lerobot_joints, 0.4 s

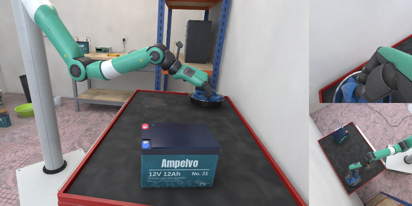R joints -34 30 81 8 -56 50, 707 514 61, 2 71 -71, 100 -3 0, 0, tips 21 47 153, 30 63 155, 7 60 152. Camera 1173 -140 301, -73 58 -36, 61 79 4
{"j1.pos": -34.1, "j2.pos": 30.2, "j3.pos": 80.9, "j4.pos": 7.5, "j5.pos": -55.9, "j6.pos": 50.5, "grip.pos": 0, "thumb_x.pos": 21.4, "thumb_y.pos": 47.3, "thumb_z.pos": 153.4, "index_x.pos": 30.4, "index_y.pos": 62.8, "index_z.pos": 155.0, "middle_x.pos": 6.8, "middle_y.pos": 59.9, "middle_z.pos": 152.1}

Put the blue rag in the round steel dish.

{"j1.pos": -34.1, "j2.pos": 30.2, "j3.pos": 80.9, "j4.pos": 7.5, "j5.pos": -55.9, "j6.pos": 50.5, "grip.pos": 19, "thumb_x.pos": 20.9, "thumb_y.pos": 32.8, "thumb_z.pos": 153.5, "index_x.pos": 30.2, "index_y.pos": 81.9, "index_z.pos": 156.0, "middle_x.pos": 5.5, "middle_y.pos": 81.2, "middle_z.pos": 153.9}
